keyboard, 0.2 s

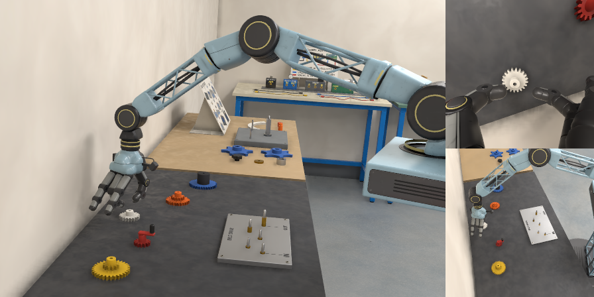R -262 608 1651, -1 100 -3, -52 -3 -86, 46, tips 0 -36 158, 30 125 157, 0 34 160, -30 125 157. Base. Camera 1521, 1 24 97, 100 -6 0

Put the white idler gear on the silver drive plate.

> a1 f6 w2
